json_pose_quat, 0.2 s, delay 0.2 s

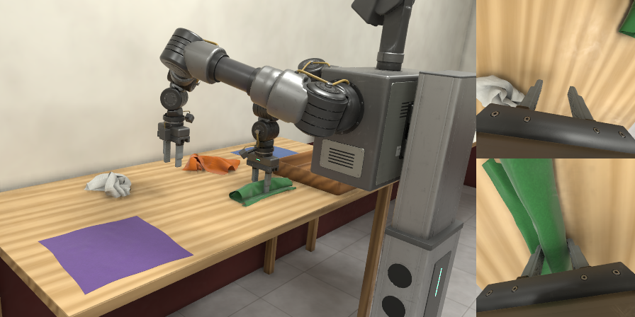R 470 -31 818, 0 0 -100, 100 1 0, 44. L 622 244 921, 0 0 -100, -100 -1 0, 50. Base. Camera -481 1079 1346, 67 -69 -28, -70 -71 7
{"right": {"position": [0.470, -0.031, 0.818], "rotation": [0.001, 0.704, 0.710, 0.000], "gripper": 0.044}, "left": {"position": [0.622, 0.244, 0.921], "rotation": [0.000, -0.712, 0.702, -0.003], "gripper": 0.050}, "base": [0.000, 0.000, 0.000]}

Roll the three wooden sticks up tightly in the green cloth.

{"right": {"position": [0.473, -0.031, 0.818], "gripper": 0.040}}
